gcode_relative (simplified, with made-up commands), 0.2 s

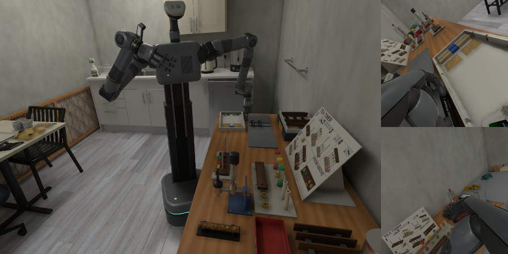R 513 -100 548, -6 83 -55, 100 6 -2, 96, tips 17 -13 122, 29 106 123, 6 107 125, -18 107 121. L 38 505 37, 0 3 -100, -92 38 1, 25, tips 17 -18 108, 27 -75 109, 6 -44 75, -13 -41 66. Base. Camera 1488 -211 662, -90 17 -41, 21 98 -6

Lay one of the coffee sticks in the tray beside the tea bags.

T2 G91 G1 X0.2 Y8.0 Z-3.9 A-1.9 B-0.1 C5.7 S25.2
